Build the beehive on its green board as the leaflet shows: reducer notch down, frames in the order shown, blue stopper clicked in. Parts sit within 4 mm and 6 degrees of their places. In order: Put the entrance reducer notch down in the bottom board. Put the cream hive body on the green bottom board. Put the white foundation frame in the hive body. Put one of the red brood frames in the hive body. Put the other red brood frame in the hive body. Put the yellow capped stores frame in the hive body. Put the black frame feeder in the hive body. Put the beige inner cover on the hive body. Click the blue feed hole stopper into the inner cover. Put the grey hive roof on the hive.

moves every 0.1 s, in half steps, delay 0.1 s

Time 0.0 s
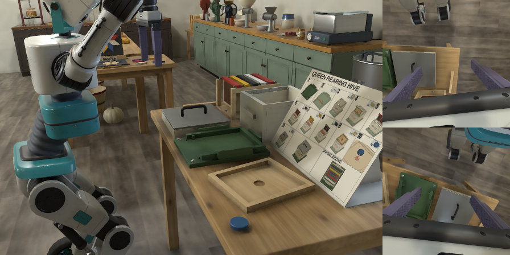C520 R460558570500600500456500590128e454504496 L451556648500600500456500590128e384501680

hold
R500496500 L500496500
R500484500e500484500 L500484500e500484500
R500470500e500468500 L500470500e500468500
R500458500e500460500 L500458500e500458500
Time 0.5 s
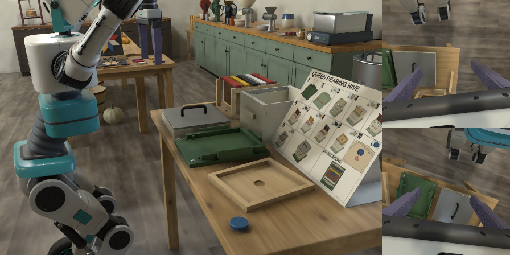C520 R460555570500600500456500590128e454503496 L451554648500600500456500590128e384500680

R500450500e499458503 L500450500e501458497
R500454500e498458501 L500452500e501458497
R500458500e500460500 L500456500e500460500
R500460500e500460500 L500460500e500460500
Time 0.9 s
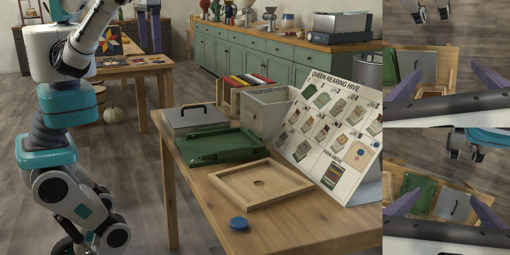C520 R460546570500600500456500590128e454494496 L451544648500600500456500590128e384491680

R500460500e500460500 L500462500e500460500
R500460500e500460500 L500462500e500460500
R500460500e500460500 L500460500e500460500
R500462500e500460500 L500462500e500460500
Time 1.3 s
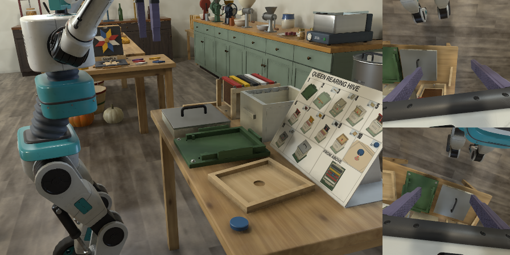C520 R460536570500600500456500590128e454485496 L451534648500600500456500590128e384482680

R500464500e500460500 L500464500e501460502
R500470500e502462499 L500470500e500462504
R500482500e503474498 L500482500e500474504
hold
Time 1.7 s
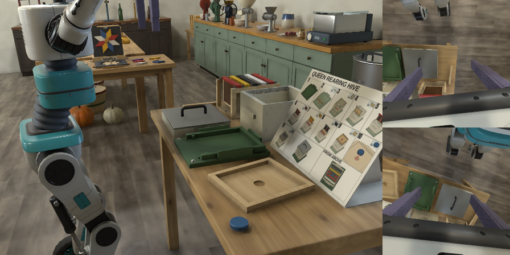C520 R460529570500600500456500590128e454476496 L451527648500600500456500590128e384473680

hold
hold
hold
hold
R500500500 B500500497
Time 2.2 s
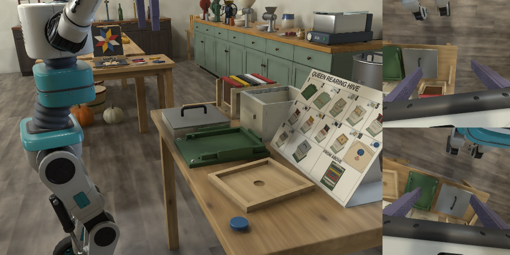C520 R460529570500600500456500590128e454475496 L451527648500600500456500590128e384472681

B500500487
B500500472
R501500497 L501500497 B500500458
B500500447
